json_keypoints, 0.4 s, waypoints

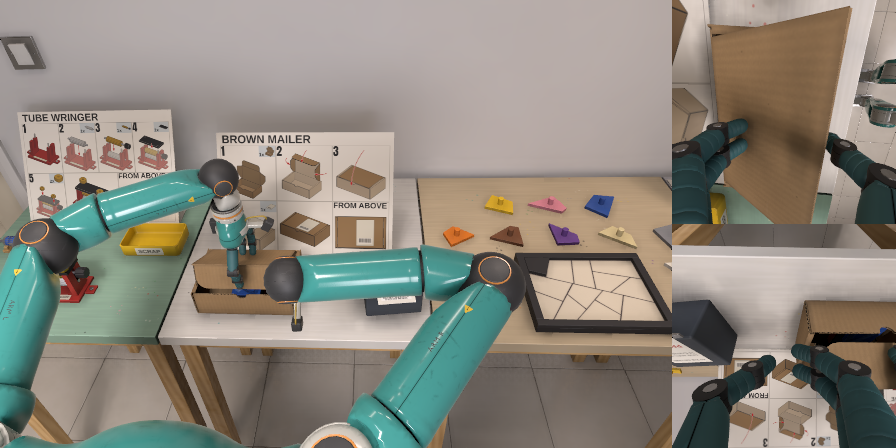R 513 -134 117, 65 1 -76, -5 100 -3, 16, tips 0 -17 145, 12 16 147, -12 16 146. L 583 8 103, 5 -1 -100, -100 0 -5, 77, tips 0 48 145, 12 -45 146, -12 -46 147. Base. Camera -152 -267 840, 76 7 -64, 5 -100 -5
{"right": {"points": [435.1, -135.7, 207.9, 514.3, -152.0, 117.5, 512.4, -116.4, 116.5], "thumb": [0.0, -17.0, 145.3], "index": [11.5, 15.6, 146.5], "middle": [-11.5, 16.0, 146.0]}, "left": {"points": [576.6, 9.8, 222.7, 534.6, 8.5, 100.3, 631.3, 8.4, 105.5], "thumb": [0.0, 48.2, 144.9], "index": [11.5, -45.0, 146.0], "middle": [-11.5, -46.4, 146.5]}, "base": [0.0, 0.0, 0.000]}

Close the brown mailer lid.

{"right": {"points": [435.5, -135.8, 207.8, 514.6, -151.6, 117.3, 512.8, -116.9, 116.3], "thumb": [0.0, -16.6, 145.2], "index": [11.5, 15.9, 146.5], "middle": [-11.5, 16.1, 146.0]}, "left": {"points": [581.6, 9.8, 220.7, 546.9, 8.5, 98.9, 627.9, 8.5, 102.8], "thumb": [0.0, 40.1, 144.9], "index": [11.5, -39.7, 145.9], "middle": [-11.5, -42.1, 146.5]}, "base": [-0.1, 0.3, -0.001]}
